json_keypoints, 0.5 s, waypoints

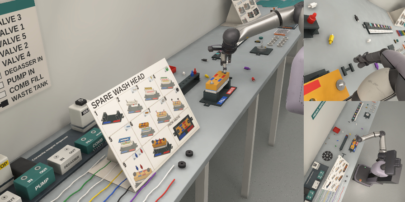R 475 -333 107, 1 0 -100, 43 -90 0, 81, tips 13 -11 103, 20 89 104, 5 90 105, -9 34 55. Base. Camera -52 1092 711, 49 -75 -45, -85 -53 -5
{"arm": {"points": [474.1, -333.0, 226.8, 453.3, -287.5, 106.7, 496.7, -378.2, 106.9], "thumb": [12.6, -10.7, 103.2], "index": [20.0, 89.5, 104.2], "middle": [5.3, 89.6, 104.9], "ring": [-8.7, 34.0, 55.3]}, "base": [0.0, 0.0, 0.000]}

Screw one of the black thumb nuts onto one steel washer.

{"arm": {"points": [463.6, -266.3, 252.8, 444.3, -241.1, 132.7, 485.0, -290.1, 132.8], "thumb": [12.7, 12.1, 104.5], "index": [19.9, 64.8, 105.3], "middle": [5.2, 66.1, 104.9], "ring": [-8.7, 34.0, 55.4]}}
